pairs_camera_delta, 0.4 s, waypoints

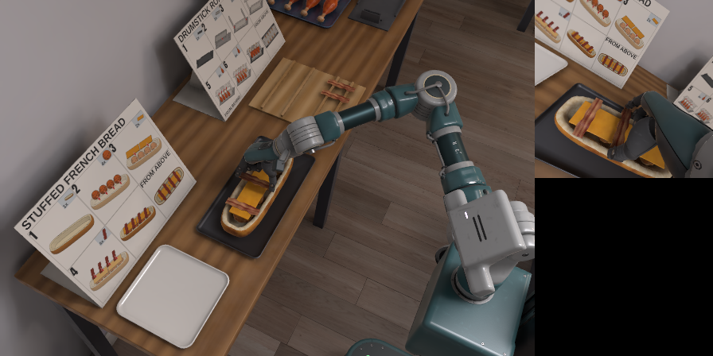R -31 7 1362, -9 70 71, -89 -37 25, 57, tips 15 0 125, 15 99 126, 7 45 63, -10 43 56, -22 42 51. Base. Camera 1212, 3 -58 -82

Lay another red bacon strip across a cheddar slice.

position x=-2 y=+5 z=+0 rotation rx=+0.0 ry=-0.1 rz=+0.0 grip=-15 thumb thumb_x=+0 thumb_y=+12 thumb_z=+1 index index_x=-1 index_y=-10 index_z=+2 middle middle_x=+0 middle_y=+0 middle_z=+0 ring ring_x=+0 ring_y=+0 ring_z=+0 little little_x=+1 little_y=-1 little_z=+1 | base forward=+0 left=+0 turn_left=+0.0
